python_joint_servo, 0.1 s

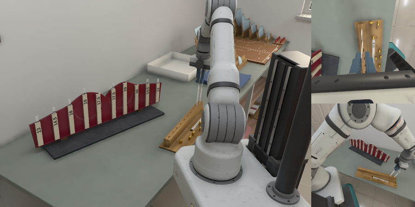R joints 108 43 82 0 55 -156, -128 -599 188, 0 0 -100, -74 67 0, 9. Torso joints 532. Base. Camera 461 682 768, -25 -85 -46, -97 26 4
arm.servo_j([1.877, 0.749, 1.423, 0.004, 0.967, -2.716])
arm.gripper.move(0.009)
torso.move(0.532)
base.move(0.000, 0.000, 0.000)

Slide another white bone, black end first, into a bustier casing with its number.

arm.gripper.move(0.000)
